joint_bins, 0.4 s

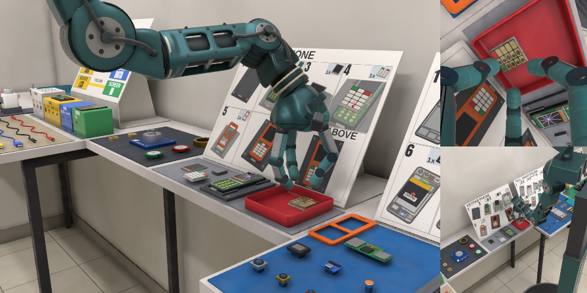R joints 29 13 80 -33 -68 -123, 425 -259 53, 2 -2 -100, -17 98 -2, 36, tips 0 -27 152, 23 13 152, -23 13 153. Torso joints 812. Base. Camera -263 -535 310, 81 52 -26, 53 -85 -2

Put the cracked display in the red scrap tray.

85 126 130 116 101 161 64 128 128 128 128 128 128 128 128 128 128 128 128 128
